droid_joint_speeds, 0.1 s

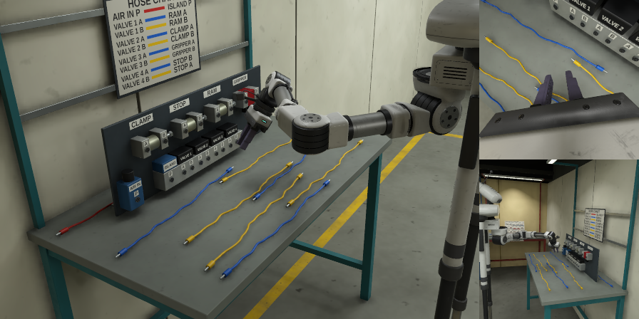R joints -56 88 85 109 -56 -100 -97, 798 106 158, 37 41 -83, 75 -66 1, 26. Torso joints 661. Base. Camera -54 1337 769, 53 -75 -41, -83 -56 -4

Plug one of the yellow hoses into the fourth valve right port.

[0.39, -0.20, 0.08, -0.62, 0.10, -0.19, -0.47, 0.76, 0.000, 0.000, 0.000, 0.00]
